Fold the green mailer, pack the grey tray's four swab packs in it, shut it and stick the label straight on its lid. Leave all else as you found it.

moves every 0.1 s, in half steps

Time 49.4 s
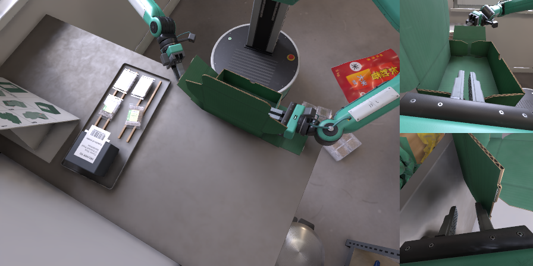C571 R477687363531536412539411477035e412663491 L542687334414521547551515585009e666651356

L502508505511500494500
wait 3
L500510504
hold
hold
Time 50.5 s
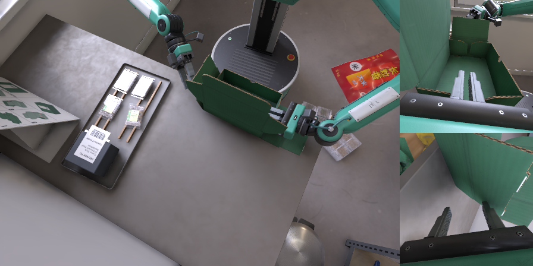C571 R485682358528542413545415473060e413662481 L542686334415521548551510586010e665650356

R547484475506500511500
R544488476506500511500
R547492473506500511500
R554498469508500512500
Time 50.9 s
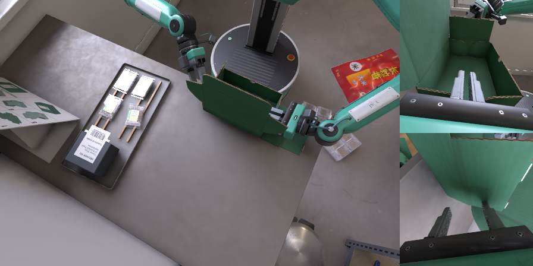C571 R495680352524548415552420469060e416661467 L542686334415521548551510586010e665650356

R549510474510498518500
R540524481514498526497
R526536487520500533500
R514540493524500539493e532462431
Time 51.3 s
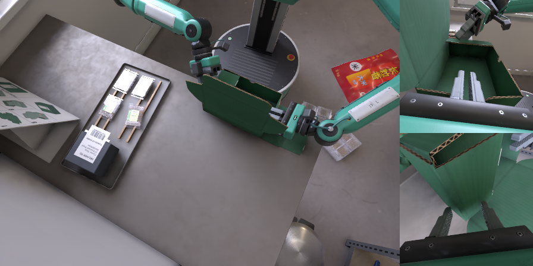C571 R501684348515559420563432462057e422658452 L542686334415521548551510586010e665650356

R506540496527498547500
R504540500531498552490
R498536504532500554500
R496528505531500552496
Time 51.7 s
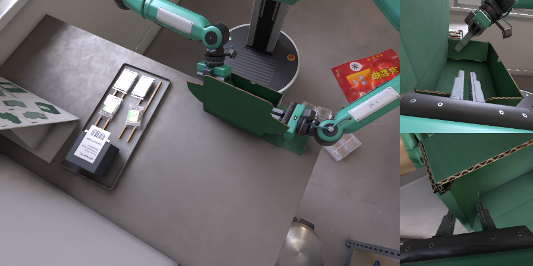C571 R502692348488576437583473451037e431648436 L542687334415521548551510585010e665650356

R491510505524500539500
R492492503517500525490
R490484507510502516500
R490480508508500512490
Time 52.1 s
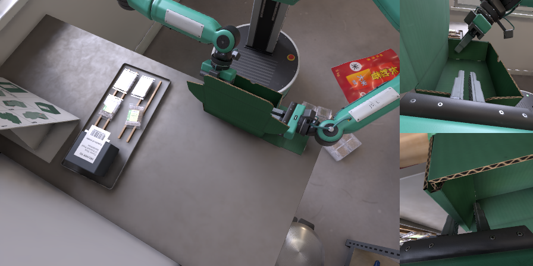C571 R501691349474580446586494449022e437642429 L542687334415521548551510586010e665650356

R488482508506500511488
R489486506505500509490
R491492505504500506490
R491496505503500503490
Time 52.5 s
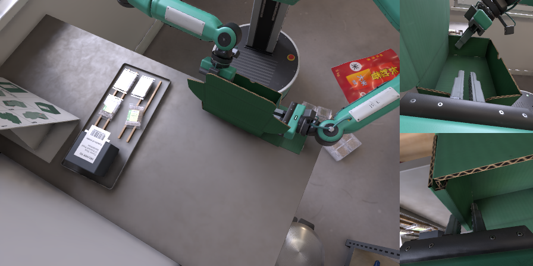C571 R500689349470580448586499449019e438639428 L542687334415521548551510586010e666650356

R494500504501500503491
R497500503501502503492
R497500501501502503493
R500500500501500503494
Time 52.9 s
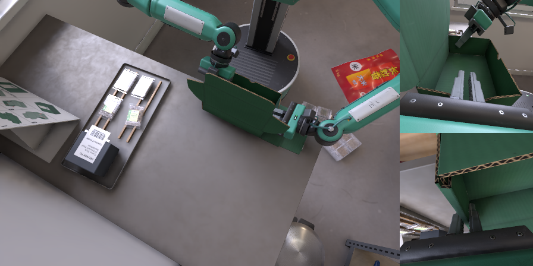C571 R499689350469580448586500449009e438638428 L542687335415521548551510586010e666650356

R500500500502500501495
R502498501500500500495
hold
hold
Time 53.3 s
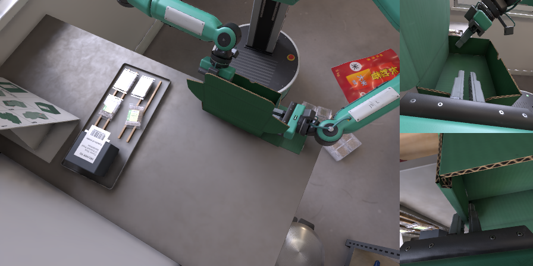C571 R499689350469580448586501450008e438638428 L542687335415521548551510586010e666650356

R503498499499502497500
hold
R503502499499502497507
R502526501
R502550501
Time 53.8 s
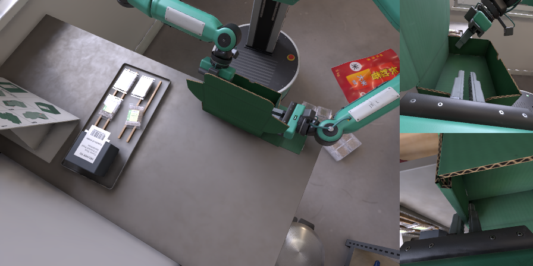C571 R499691350469580448586501449009e438639428 L542687335415521548551510586010e665650356

R502552501
R502550501502502501507
R500546500
R498538499 L498504504
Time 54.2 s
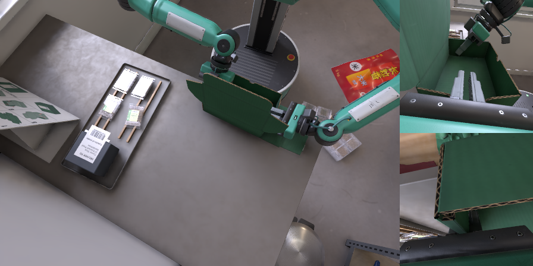C571 R499696350470580447587500450010e438643428 L542687335415521548551510586010e665650356

R498540499 L498484504e500492500
R498542499 L505464498501500498540e503480499
R497542497 L541460477499500488540e521460507
R497540497 L579474457498498475540e534450513
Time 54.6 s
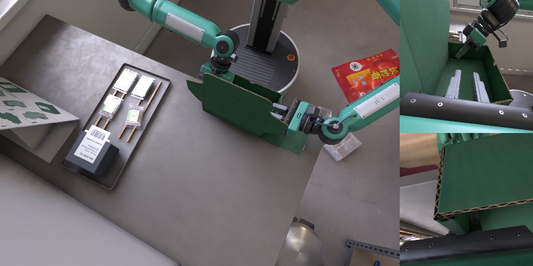C571 R499698350471582450587499450010e438643428 L544682334416522549551509585021e667646356

R497530497493502506500 L595486447497498468540
R497520497 L583504452495500467526
R497512497 L547548473492500470500
R497504497 L511584496488500477500e484500491
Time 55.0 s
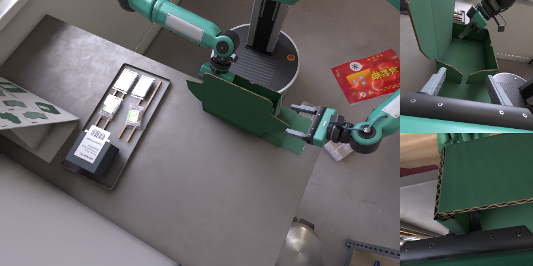C571 R499698350472582450587500450009e438643428 L561681324422542546551501586077e672639359

R497502497 L496568505493500486500
L497526503
L499502502498500499500
L498498504
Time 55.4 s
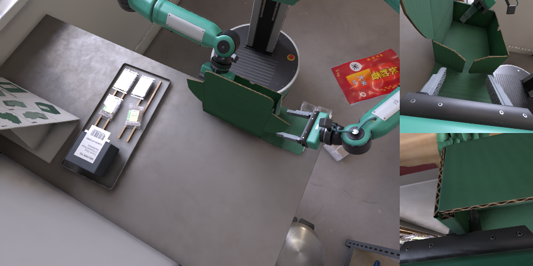C571 R499697350471581449587500450009e438643428 L561692324425550544551500586077e671639358

R496506498497502503490 L496498505
L473498516
L447500529
L432500537500498500500
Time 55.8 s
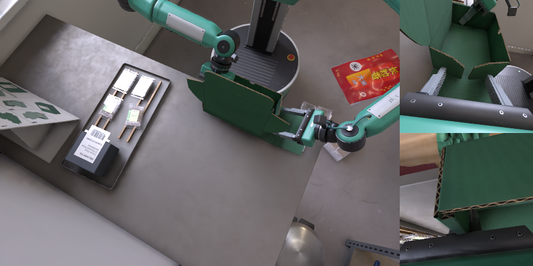C571 R499697350471581449586500450009e438643428 L556692327426550544551500586077e669639357

L434498538
L442496535e469492486
L449498530
L470498517
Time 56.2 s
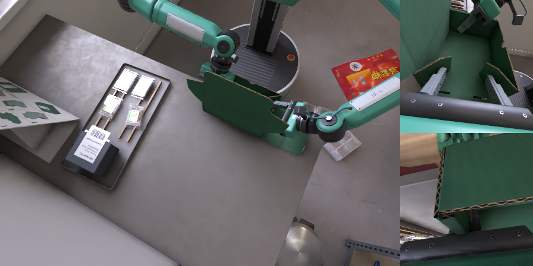C571 R499697350470581449586500449009e438643428 L544692334425550544550500586077e663638354

L488498508
hold
hold
hold
R498506499
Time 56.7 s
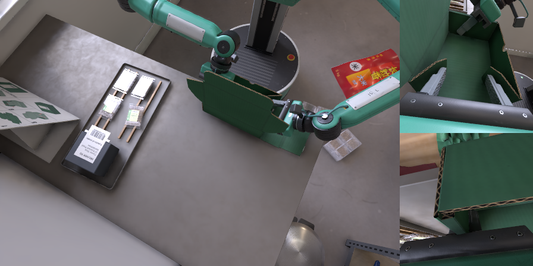C571 R499697350470581449586500449009e438643428 L543692335425550544550500586077e662638354

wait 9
L505500498
L530500483
L560498466
L580498455
